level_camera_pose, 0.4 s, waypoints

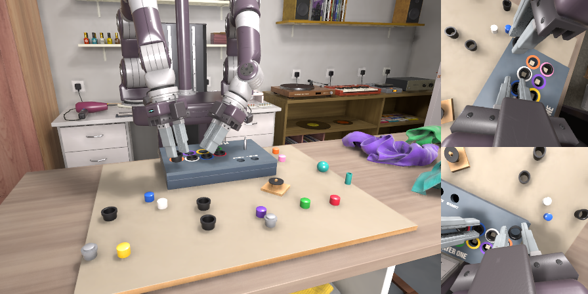R -106 248 651, 21 96 -16, -61 0 -79, 30. L -32 259 710, -51 80 -32, -57 -3 82, 18. Base. Camera 353, 0 34 94, 100 0 0
R474562413521596484439500421030 L492565428449580468443497582018 B500500500

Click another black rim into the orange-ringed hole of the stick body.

R472563425523597488453500411000 L499566413463585463424496565047
